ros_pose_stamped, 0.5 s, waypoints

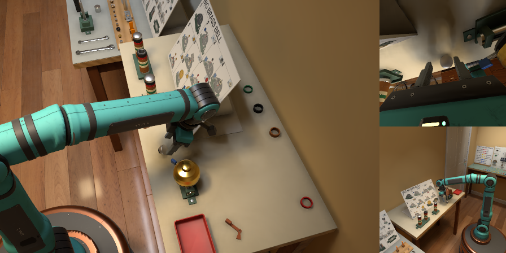R 549 -10 39, -38 22 -90, -48 -87 -1, 53. Camera 266 -535 959, 33 48 -81, 82 -57 0
pose: {position: {x: 0.5485, y: -0.0096, z: 0.0388}, orientation: {x: -0.943, y: 0.243, z: 0.218, w: 0.060}}
gripper: {position: 0.0526}

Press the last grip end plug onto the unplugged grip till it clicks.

pose: {position: {x: 0.5502, y: -0.0108, z: 0.0368}, orientation: {x: -0.931, y: 0.240, z: 0.267, w: 0.070}}
